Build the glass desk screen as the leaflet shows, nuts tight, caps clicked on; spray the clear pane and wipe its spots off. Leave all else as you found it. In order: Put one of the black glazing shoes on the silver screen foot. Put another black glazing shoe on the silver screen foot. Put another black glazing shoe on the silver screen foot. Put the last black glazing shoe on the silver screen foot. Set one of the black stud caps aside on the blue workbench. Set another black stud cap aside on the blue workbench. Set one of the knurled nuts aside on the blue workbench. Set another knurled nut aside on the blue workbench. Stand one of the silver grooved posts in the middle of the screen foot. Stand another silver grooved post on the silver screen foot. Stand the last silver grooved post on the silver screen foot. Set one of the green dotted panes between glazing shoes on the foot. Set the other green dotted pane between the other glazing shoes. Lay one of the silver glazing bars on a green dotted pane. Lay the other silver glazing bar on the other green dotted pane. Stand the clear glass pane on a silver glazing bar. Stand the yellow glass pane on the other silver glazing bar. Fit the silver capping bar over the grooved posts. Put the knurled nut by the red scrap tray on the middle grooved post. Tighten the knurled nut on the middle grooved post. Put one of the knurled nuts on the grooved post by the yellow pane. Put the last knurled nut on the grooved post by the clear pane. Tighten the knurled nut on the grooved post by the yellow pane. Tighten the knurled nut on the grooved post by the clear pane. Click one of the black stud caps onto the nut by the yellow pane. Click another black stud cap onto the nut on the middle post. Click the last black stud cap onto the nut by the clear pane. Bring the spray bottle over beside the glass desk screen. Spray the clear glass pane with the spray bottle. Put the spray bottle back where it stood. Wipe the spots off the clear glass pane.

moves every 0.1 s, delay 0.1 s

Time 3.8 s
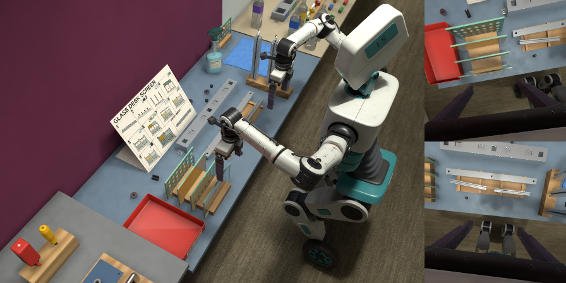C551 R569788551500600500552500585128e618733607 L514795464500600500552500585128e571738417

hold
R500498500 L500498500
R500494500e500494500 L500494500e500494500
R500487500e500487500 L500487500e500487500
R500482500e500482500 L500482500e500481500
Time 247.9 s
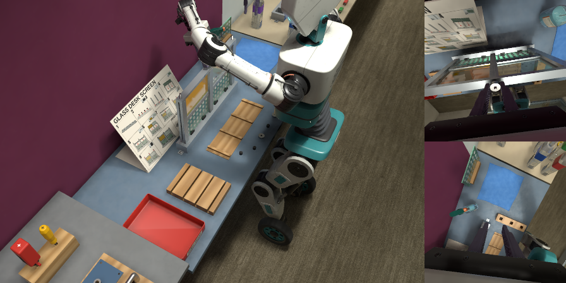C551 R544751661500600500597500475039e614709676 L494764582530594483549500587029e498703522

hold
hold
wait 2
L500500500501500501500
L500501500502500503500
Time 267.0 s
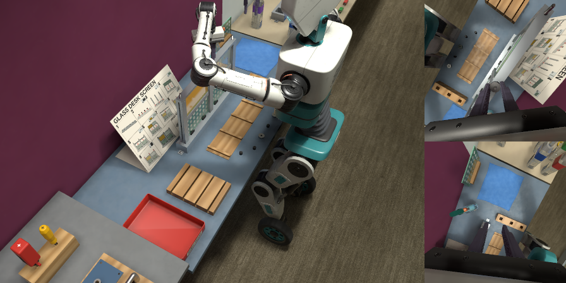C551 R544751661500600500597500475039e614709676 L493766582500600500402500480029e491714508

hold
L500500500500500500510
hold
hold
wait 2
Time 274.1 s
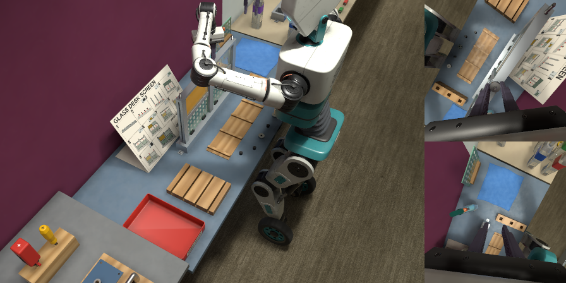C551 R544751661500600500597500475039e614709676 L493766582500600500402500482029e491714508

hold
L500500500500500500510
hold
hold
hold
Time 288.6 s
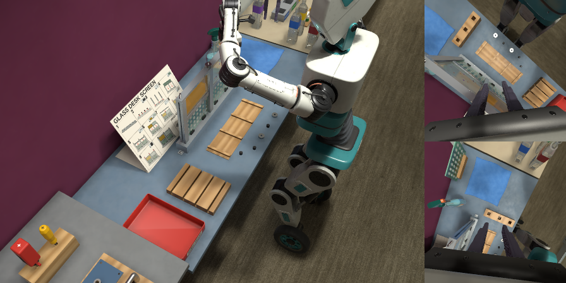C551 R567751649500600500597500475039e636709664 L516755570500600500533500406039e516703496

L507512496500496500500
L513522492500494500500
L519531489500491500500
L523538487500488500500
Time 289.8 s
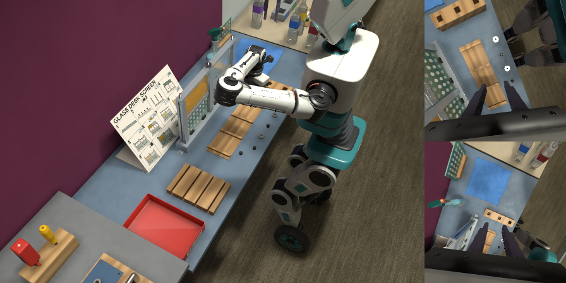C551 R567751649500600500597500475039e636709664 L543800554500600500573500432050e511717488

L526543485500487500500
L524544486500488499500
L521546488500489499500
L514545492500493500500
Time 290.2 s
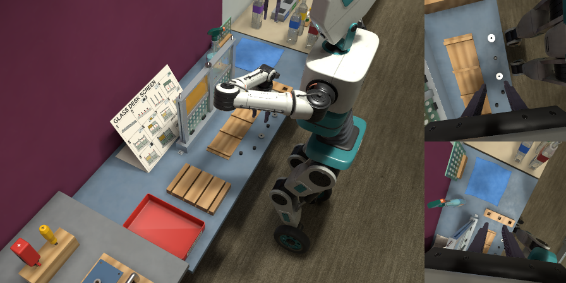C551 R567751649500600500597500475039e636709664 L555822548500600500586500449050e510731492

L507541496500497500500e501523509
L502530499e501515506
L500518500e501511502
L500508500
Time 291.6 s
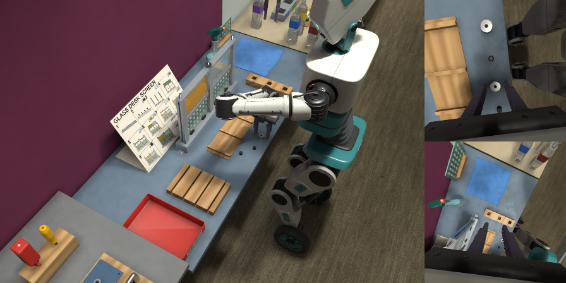C551 R567751649500600500597500475039e636709664 L557846546500600500587499451050e512746496

hold
hold
L500500500500500501460
L500500500500500501460
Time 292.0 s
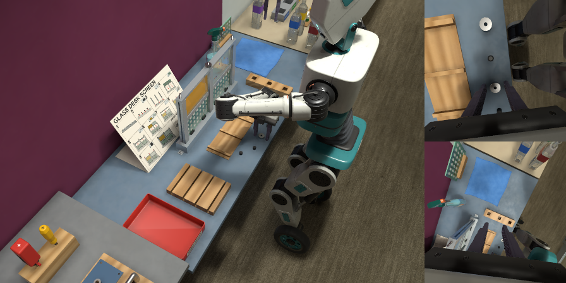C551 R567751649500600500597500475039e636709664 L557847547500600500587500451050e512746496

L501500500500500500460
L500500500500500500460
L500500500500500500471
hold
hold
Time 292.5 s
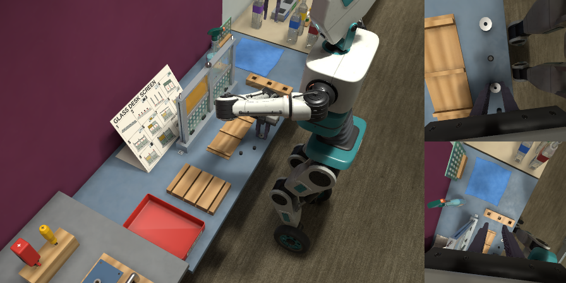C551 R567751649500600500597500475039e636709664 L557847546499600500587500451029e512746496

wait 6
L499499500
hold
hold
hold
L500494500
L500486500
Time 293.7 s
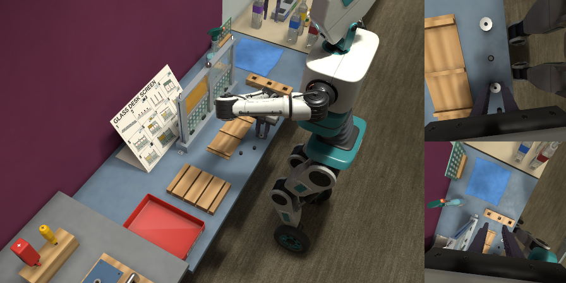C551 R567751649500600500597500475039e636709664 L556846546499600500587500451029e512746496

L499473500500499500500
L496462499500498500500
L486456498500493499500e496468482
Re499501500 L476456496500488499500e497467474
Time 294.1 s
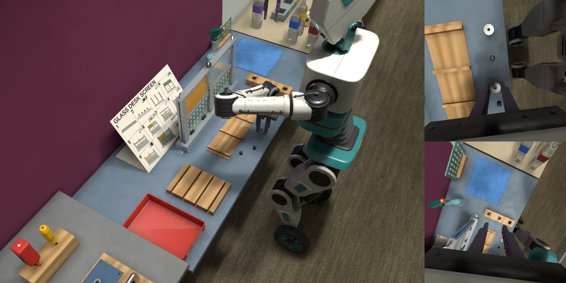C551 R567751649500600500597500475039e636709664 L556835546499600500588501452029e510739494

L469459495500484500500
L464463494499482500500
L462465493499482500500
L462465494500482500500
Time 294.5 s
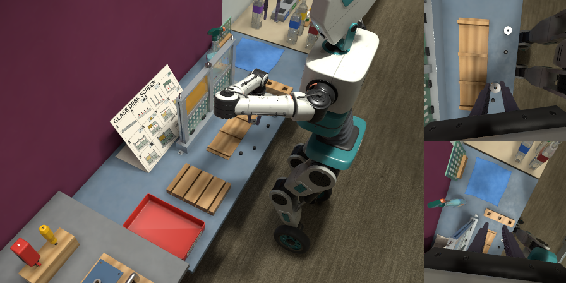C551 R567751649500600500597500475039e636709664 L541815544500600500597500477029e511725477

L463465494500481500500
L463465493499481500500
L463465493499482500500e506485484
L462465494499482501500e506484487
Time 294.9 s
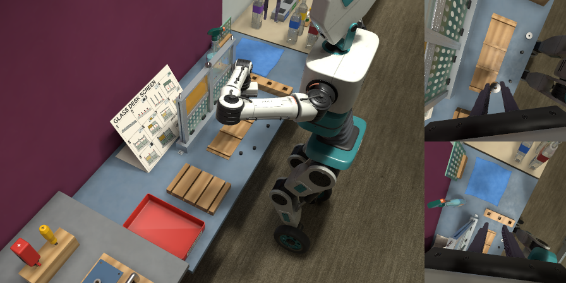C551 R567751649500600500597500475039e636709664 L524800541501600500600499505029e513719467

L462464494500482501500e506486491
L463464494500481500500e505488493
L463465494500481500500
L462466493499482501500
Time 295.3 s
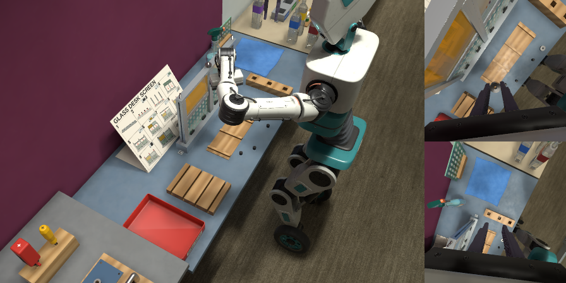C551 R567751649500600500597500475039e636709664 L508784539501600500595499533029e515714463

L462465494499482501500
L463464494500482500500
L463465494500482500500
L462465494499481501500e502485513
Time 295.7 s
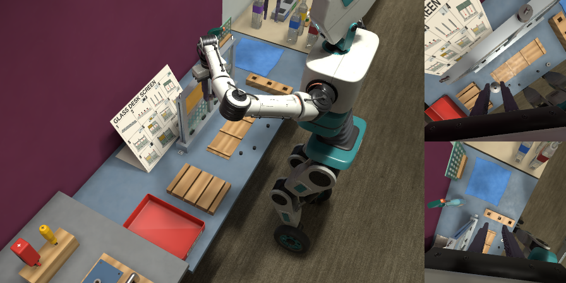C551 R567751649500600500597500475039e636709664 L492768536501600500582499557029e516709466

L463465494499481501500e502483517
L463465494500482501500
L462468493500482501500
L464475494499482501500
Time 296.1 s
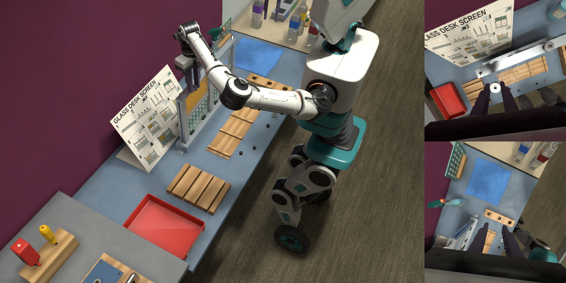C551 R567751649500600500597500475039e636709664 L475753533501600500563499578029e517703475

L474499496499487501500
L484522498499493501500
L492527498500497501500
L498519499
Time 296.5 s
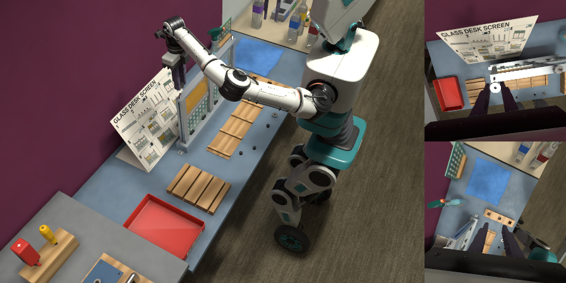C551 R567751649500600500597500475039e636709664 L465755532501600499549500587029e515706479

L500509500
hold
hold
hold
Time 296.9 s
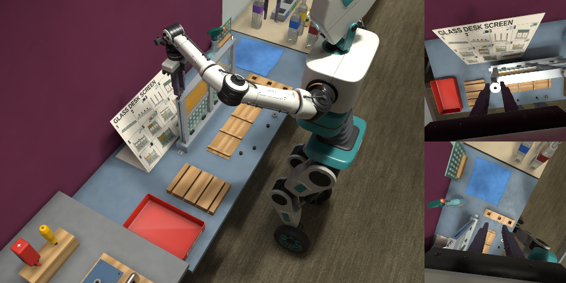C551 R567751649500600500597500475039e636709664 L465758531500600500549500587029e515707477

hold
L501501501
L500503501
L500505500
L500505500
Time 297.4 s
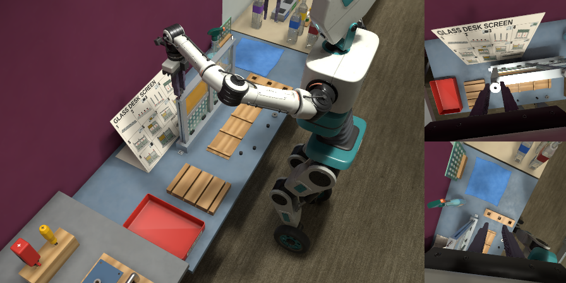C551 R567751649500600500597500475039e636709664 L465759532500600500549500587029e515707477

L500505500
L500505500
L500505500e501499499
L500505499
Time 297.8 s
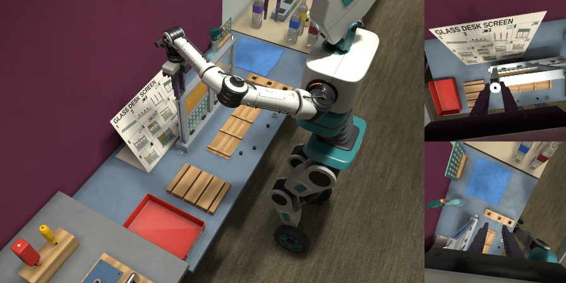C551 R567751649500600500597500475039e636709664 L465762532500600500549500587029e515708477

L500505500
L500505500
L500505500
L500505499
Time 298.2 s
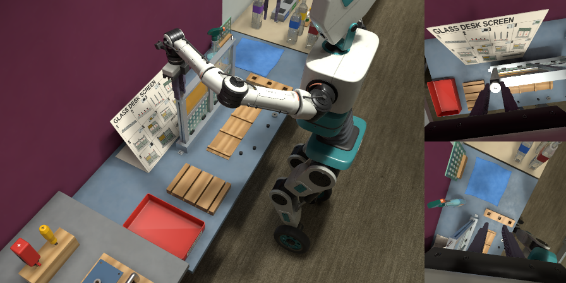C551 R567751649500600500597500475039e636709664 L465764532500600500549500587029e514708476

L501504499
L500504500
L500504500
hold
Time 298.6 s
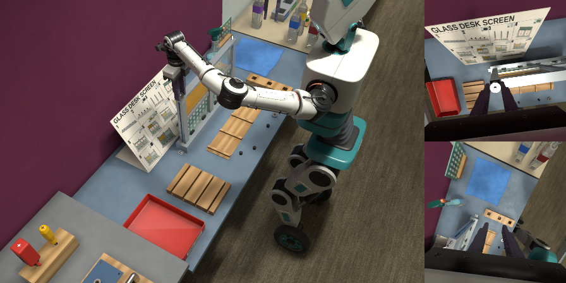C551 R567751649500600500597500475039e636709664 L465765532500600500549500587029e514709476

L500503500
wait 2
R500505495500499500511
R501511489500497500500
R503521481500493500500
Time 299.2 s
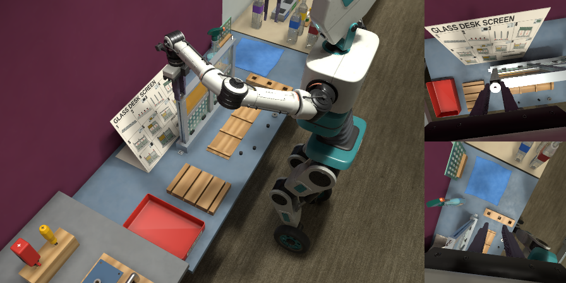C551 R567753647500600500597500476039e636709664 L465765532500600500549500587029e514709476

R504529472500490500500
R504536466500489500500
R504538463500488500500e496508502
R505540462499487500500e493508501
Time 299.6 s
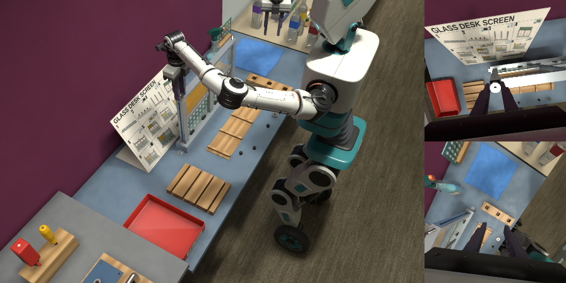C551 R569768633500600501600500493050e636714665 L465765532500600500549500587029e514709476

R505540462499488500500e488509500
R505540462499488500500e484510499
R504539462499487500500
R505539462499487500500
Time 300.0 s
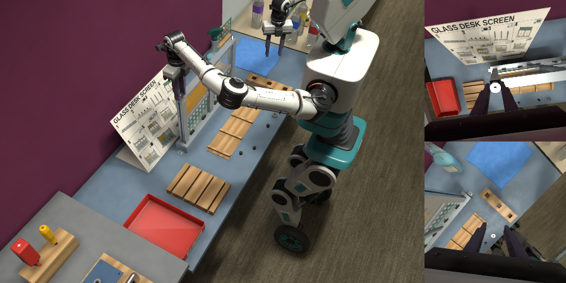C551 R571786616500600500599500513050e628718665 L465765532500600500549500587029e514709476

R505539462499488500500
R505540462500488500500
R504540463500488500500
R505540462499487500500e465517485
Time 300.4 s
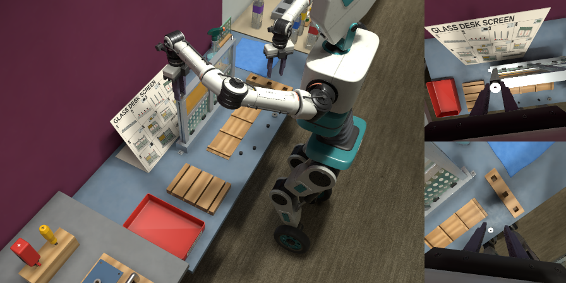C551 R574803599501600500595499531050e614725661 L465765532500600500549500587029e514709476

R505540462499487500500
R504541465499488501500
R504542469499490501500
R503543478499493500500
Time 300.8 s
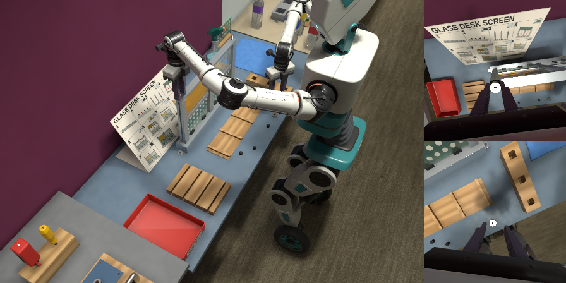C551 R576822584500600500588500547050e599735653 L465765532500600500549500587029e514709476

R501542488
R500532496500499501500
R500520499
R500509500
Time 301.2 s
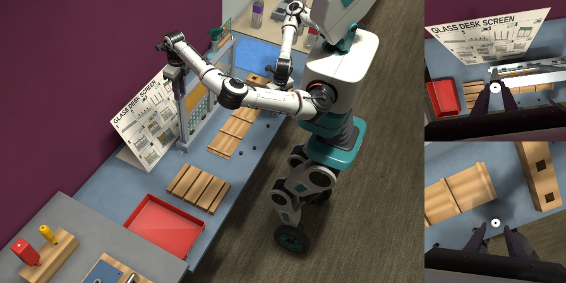C551 R576836581500600500586500550050e596744649 L465765532500600500549500587029e514709476

hold
hold
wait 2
R499500500
R498500501
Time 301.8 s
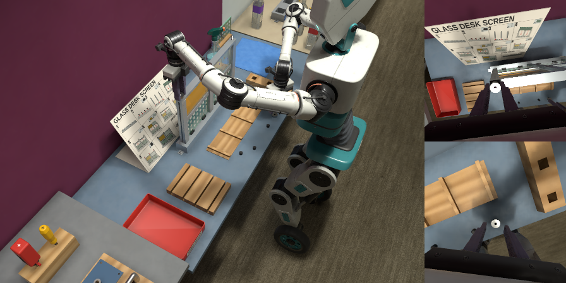C551 R576837581500600500586500550050e597745649 L465765532500600500549500587029e514709476

hold
hold
hold
R500504500
R500510500500499499500
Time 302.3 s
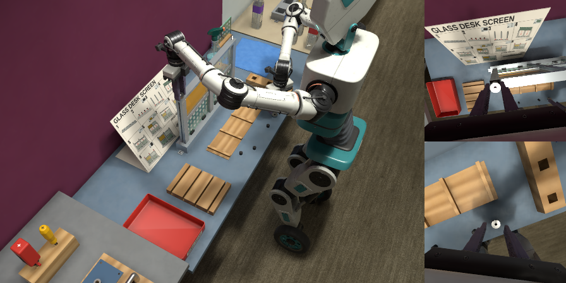C551 R576837581500600500587500550050e597745649 L465765532500600500549500587029e514709476

R501517500
R501521500e498509495
R501518500
R499512500
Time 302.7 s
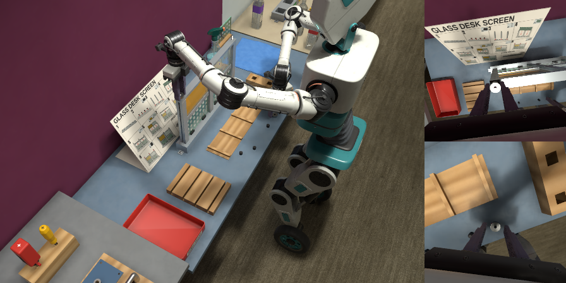C551 R576845581501600500586500551050e596749648 L465765532500600500549500587029e514709476

R500507500
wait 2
R500499500500500500460
R500500500500500500460
R499500500500500500460
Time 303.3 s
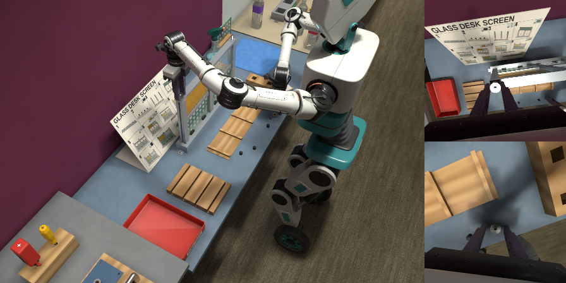C551 R576846581501600500586500551050e596750648 L465765532500600500549500587029e514709476

hold
hold
R500500500501500500468
hold
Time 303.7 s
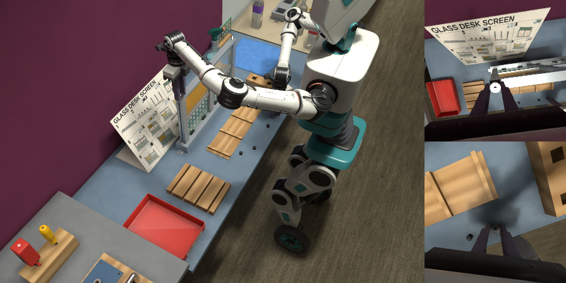C551 R576846581501600500586500551029e596750648 L465765532500600500549500587029e514709476

R500500500500500500500
hold
hold
hold
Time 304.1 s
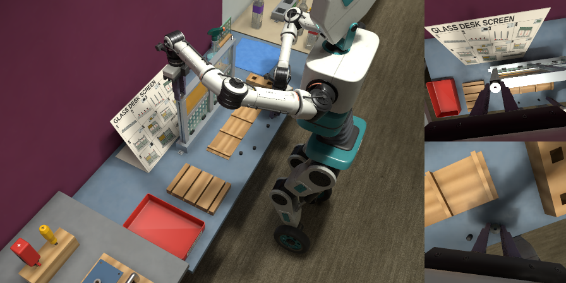C551 R576846581500600500586500551029e596750647 L465765532500600500549500587029e514709476

hold
R500493500
R500484500
R498471501
R496460504500499500500
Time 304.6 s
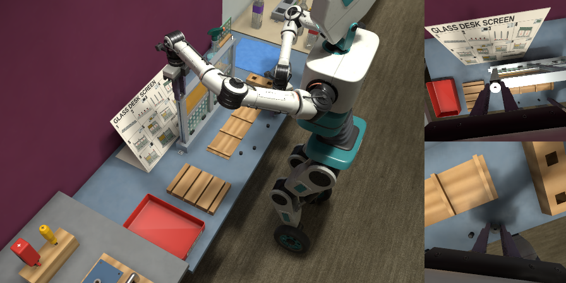C551 R576842581500600500586500551029e596748648 L465765532500600500549500587029e514709476

R490454510500497499500
R483453516500495499500
R477455521500494499500
R474457524500493500500
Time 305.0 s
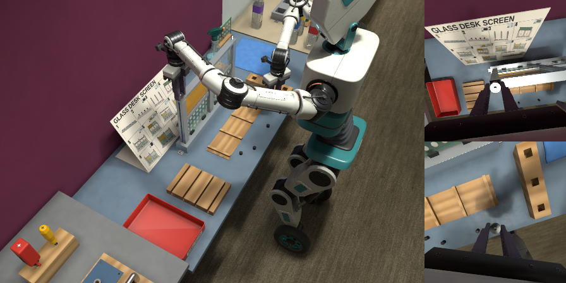C551 R569819588501600500582500557029e600732653 L465765532500600500549500587029e514709476

R473458525500493500500
R473459524500493500500
R473459524501493500500
R473458525501493500500
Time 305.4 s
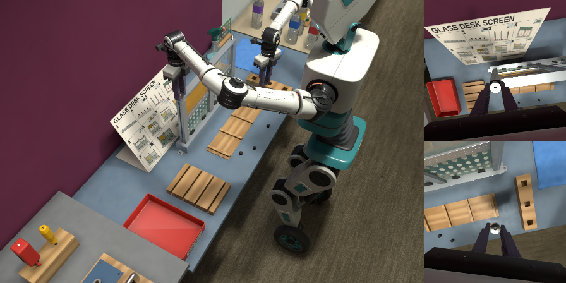C551 R558801599501600500576500565029e605723656 L465765532500600500549500587029e514709476

R472458525500493500500e504481499
R472459525500492500500e501480496
R473459525501492500500
R473458524501493501500
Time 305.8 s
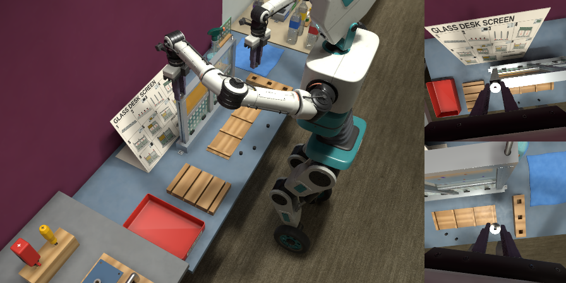C551 R546782610501600499568500574029e606715654 L465765532500600500549500587029e514709476

R473458524500493501500
R473459525500493500500
R473459525501493500500
R472458525501493501500
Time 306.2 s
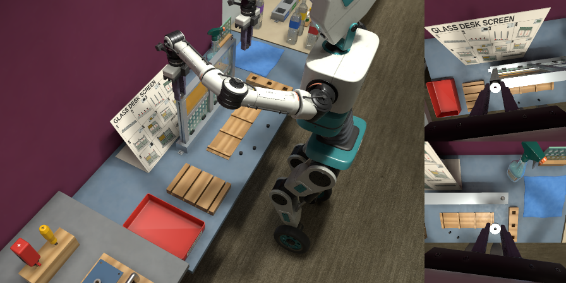C551 R536766619501600499561500580029e603711652 L465765532500600500549500587029e514709476

R472459526501492501500
R473465525501492500500
R478489519501494500500
R485515513501497501500
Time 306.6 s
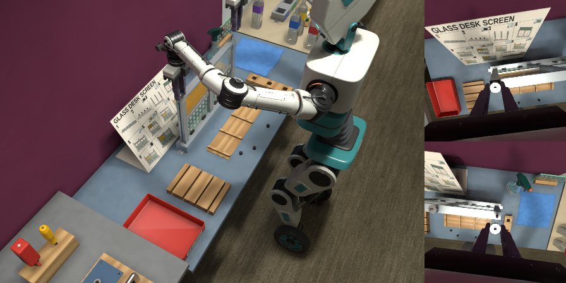C551 R524750630501600499550501586029e594705641 L465765532500600500549500587029e514709476

R492525508
R497519503
R499510500
hold
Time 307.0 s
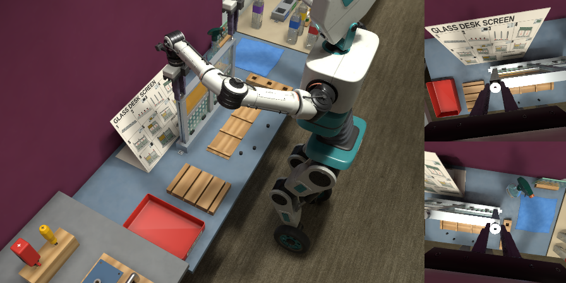C551 R522758632500600499550500587029e594709642 L465765532500600500549500587029e514709476

R500500500
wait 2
R500502499
R500503499
R500505500
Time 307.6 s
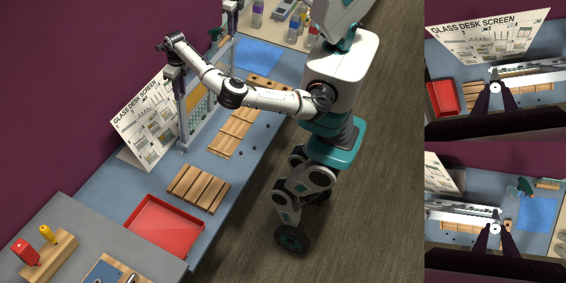C551 R522759632500600499550500587029e594709643 L465765532500600500549500587029e514709476

R500505500
R500505500
R500505500
R500506500
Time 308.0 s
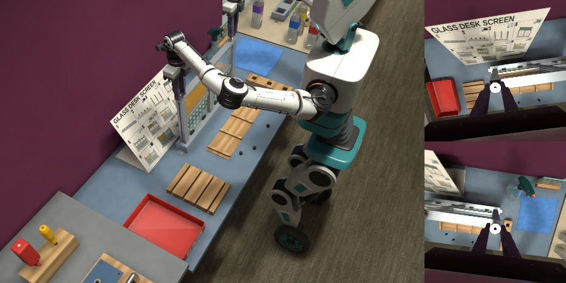C551 R522761632500600499550500587029e594710643 L465765532500600500549500587029e514709476

R499506500
R499505500
R500505500
R500505500
